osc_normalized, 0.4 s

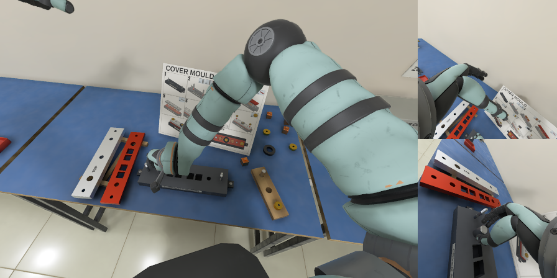R 453 46 59, 7 5 -100, 86 50 9, 26, tips 12 20 104, 21 58 105, 6 59 105. L 461 100 511, 41 -75 -52, -86 -51 7, 81, tips 13 10 103, 18 -89 104, 3 -89 105. Base. Head -16 45. Camera 128 -21 580, 60 -19 -78, -27 -96 3

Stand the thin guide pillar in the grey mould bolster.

[0.000, -0.001, 0.184, 0.000, 0.000, 0.000, 0.36, 0.000, 0.000, 0.000, 0.000, 0.000, 0.000, 0.000, 0.000, 0.000, 0.000, 0.000, 0.000, 0.000, 0.000, 0.000, -1.00, 0.000, 0.000, 0.000, 0.000, 0.000, 0.000, 0.000, 0.000, 0.000, 0.000, 0.000, 0.000, 0.000, 0.000]
